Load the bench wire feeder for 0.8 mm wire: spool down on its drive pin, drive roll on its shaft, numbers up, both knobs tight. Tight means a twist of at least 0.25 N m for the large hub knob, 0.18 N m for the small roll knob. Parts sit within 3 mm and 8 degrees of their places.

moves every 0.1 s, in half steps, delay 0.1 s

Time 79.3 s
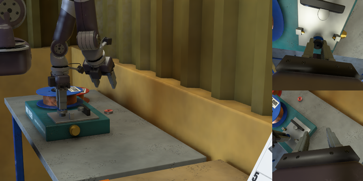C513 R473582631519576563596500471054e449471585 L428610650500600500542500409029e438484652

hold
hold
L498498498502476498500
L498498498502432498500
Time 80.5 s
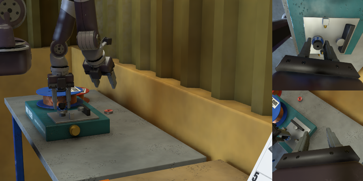C513 R473582631519576563596500471054e449471585 L428610650501600501593499537040e438484652

L498500500500390500500
L498500500498390498500
L498498500498388498500
L498498500500388500500
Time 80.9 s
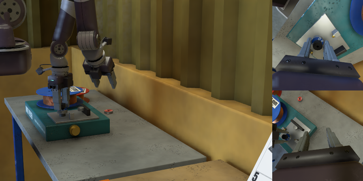C513 R473582631519576563596500471054e449471585 L428611650501600501538499592040e438484652

L498498500500388500500
Re498500500 L498500498500388500500e506502502
L498500498498388498500
L498498500498388498500
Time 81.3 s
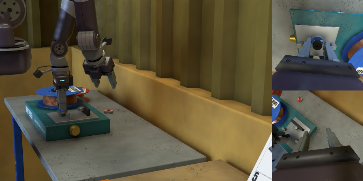C513 R473581631519576563596500471054e449471584 L428610650500600501460499592040e438484652

L498498500500388500500
L498498500500388500500
L498500500500390498500
L498498500500390498500
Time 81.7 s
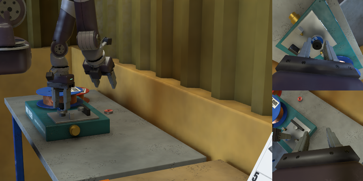C513 R473582631519576563596500471054e448471584 L428610650500600501410499544040e438484652

L498498500500388498500
L498498498498388498500
L500498498498388498500
L498498500500388500500
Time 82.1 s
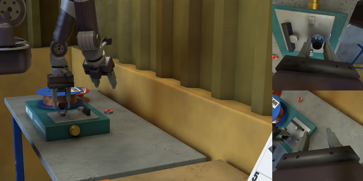C513 R473582631519576563596500471054e448471584 L428610650501600501410501456040e437484652

L498500500500412500500
L498500500500454500500
hold
hold
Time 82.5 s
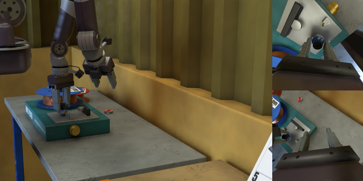C513 R473582631519576563596500471054e448471584 L428611650500600501443501418040e437484652

L498498498
hold
L498498500500500500460
hold
hold
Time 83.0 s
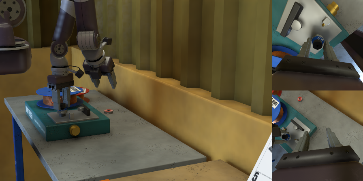C513 R473582631519576563596500471054e448471584 L428610650500600501442501418029e437484652

hold
L498500498500524500500
L498500498500568500500
L498498498500600500500
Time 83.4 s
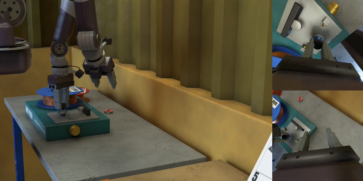C513 R473582631519576563596500471054e448471584 L428610650500600501438501422026e437484652

L498498498500612500500
L496498498500614500500
L496498498500614500500
L496498498500612500500
